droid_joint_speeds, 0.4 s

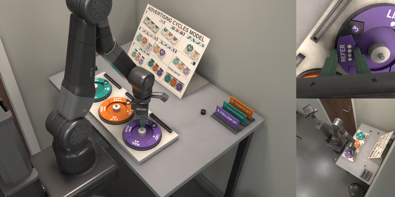R joints -7 27 122 0 30 50, 363 -28 44, 1 0 -100, -68 -73 0, 30. Torso joints 468. Base. Camera -210 -767 1040, 46 57 -68, 77 -63 0

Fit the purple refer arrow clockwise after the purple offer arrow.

[0.00, 0.00, 0.00, 0.00, 0.00, 0.00, 0.62, 0.000, 0.000, 0.000, 0.000]
